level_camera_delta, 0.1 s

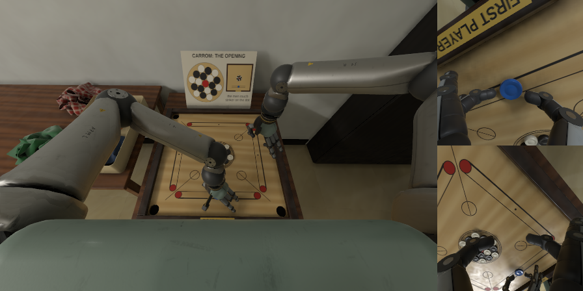R 184 554 380, 0 100 -1, 70 0 -72, 50, tips 0 -34 130, 23 101 131, 0 33 132, -23 98 133. L -4 669 168, 5 100 -3, -86 6 51, 44, tips 0 32 129, 23 -91 138, 0 -30 131, -23 -83 143. Base. Head 0 57. Camera 682, 0 84 54, 100 0 0

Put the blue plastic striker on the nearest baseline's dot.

R500500500500500500501t500500500i500503497m500500500r500505495 L497480501500500501503t500502500i500492494m500498500r500486491 B500500500
